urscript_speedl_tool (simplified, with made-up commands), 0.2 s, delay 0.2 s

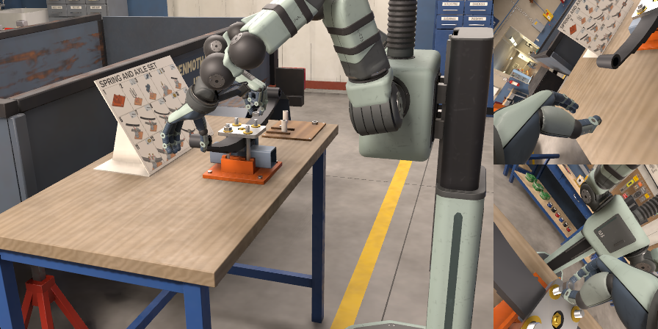R 12 418 1595, 4 100 -1, 94 -4 -34, 7, tips 13 26 104, 13 53 105, 5 38 53, -8 36 47. L -133 390 1191, 0 100 1, 82 0 -57, 40, tips 37 -22 103, 17 -75 105, 6 -75 107, -11 -74 102. Base. Camera 1388, -1 34 94, 100 3 0

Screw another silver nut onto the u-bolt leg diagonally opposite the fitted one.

right: speedl(in_tool([0.003, 0.002, -0.001, 0.00, 0.00, 0.00]), a=5)
right: rq_move(255)
right: set_thumb([0.000, 0.000, 0.000])
right: set_index([0.000, 0.000, 0.000])
right: set_middle([0.000, 0.000, 0.000])
right: set_ring([0.000, 0.000, 0.000])
left: speedl(in_tool([0.000, 0.000, 0.000, 0.00, 0.00, 0.00]), a=5)
left: rq_move(129)
left: set_thumb([0.000, 0.000, 0.000])
left: set_index([0.000, 0.000, 0.000])
left: set_middle([0.000, 0.000, 0.000])
left: set_ring([0.000, 0.000, 0.000])
set_base([0.000, 0.000, 0.00])
